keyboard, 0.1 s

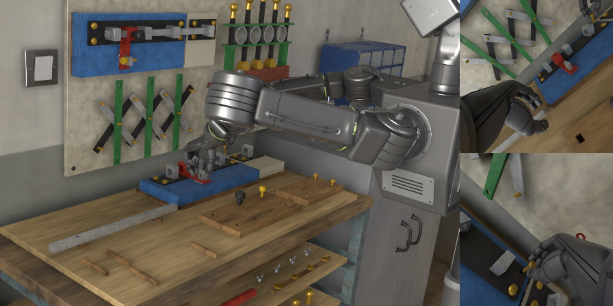R 33 534 1776, -2 100 1, -76 -2 64, 9, tips 12 28 105, 21 50 105, 5 50 105, -8 36 47, -18 35 43. L -31 501 1408, 0 100 1, 76 0 -65, 27, tips 13 -20 104, 20 -59 105, 6 -59 105, -8 -33 55, -18 -33 50. Base. Camera 636, 3 30 95, 100 -9 0

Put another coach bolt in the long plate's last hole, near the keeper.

R> x9
